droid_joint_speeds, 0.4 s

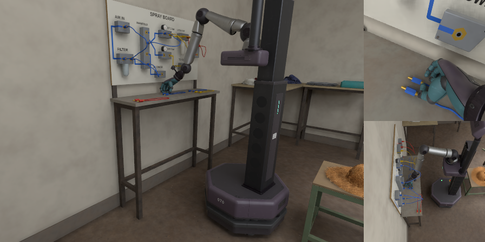R joints -11 69 8 95 -24 -25 33, 562 241 783, -6 38 -92, 98 18 0, 10, tips 17 29 107, 18 65 107, 6 43 74, -10 40 66, -21 39 59. Torso joints 762. Base. Camera -670 1207 996, 71 -66 -25, -67 -74 2

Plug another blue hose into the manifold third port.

[-0.01, 0.02, -0.02, 0.03, 0.02, -0.05, -0.02, 0.90, 0.000, 0.000, 0.000, 0.000, 0.000, 0.000, 0.000, 0.000, 0.000, 0.000, 0.000, 0.000, 0.000, 0.000, 0.000, 0.000, 0.000, 0.000, 0.000]
